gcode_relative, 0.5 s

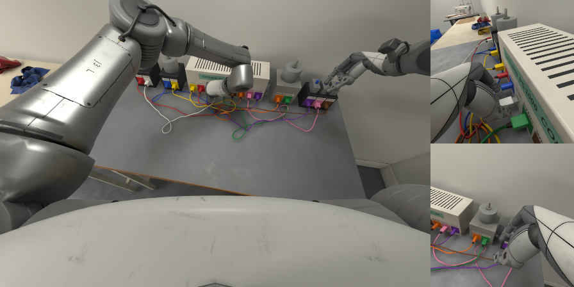R 529 -395 1047, 9 33 -94, 96 -26 0, 13, tips 15 30 134, 17 71 135, 7 47 80, -11 43 71. L 679 -5 865, 43 -6 -90, -13 -99 0, 5, tips 16 -35 134, 17 -64 136, 7 -49 68, -11 -47 60. Base. Head 0 62. Camera 120 -3 1389, 47 0 -88, 0 -100 0

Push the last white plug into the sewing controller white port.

T1 G91 G1 X0.0 Y0.0 Z0.0 A0.0 B0.0 C0.0 S13.1
T2 G91 G1 X3.2 Y-0.8 Z-0.3 A0.0 B0.0 C0.0 S0.0
T2 M100 (thumb) -0.2 -5.1 -2.7
T2 M100 (index) 0.9 4.7 -2.8
